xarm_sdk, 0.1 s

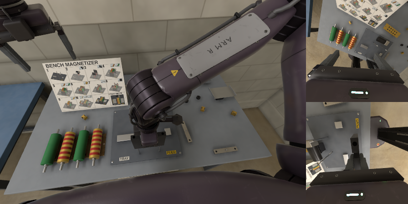R 296 -12 1046, 0 0 -100, -100 -1 0, 16. L 468 248 1292, 0 0 -100, 35 -94 0, 110. Base. Camera 129 -7 1511, 58 -7 -81, -12 -99 0
right.set_servo_cartesian([296.3, -12.3, 1045.6, 179.9, 0.0, -89.7])
right.set_gripper_position(122)
left.set_servo_cartesian([467.7, 248.5, 1292.0, 179.9, 0.0, 20.5])
left.set_gripper_position(850)
base.move(0.0, 0.0, 0.0)

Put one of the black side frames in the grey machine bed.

right.set_servo_cartesian([296.2, -12.3, 1038.1, 179.9, -0.1, -89.7])
right.set_gripper_position(4)
left.set_servo_cartesian([467.4, 248.5, 1292.2, 179.9, 0.0, 20.5])
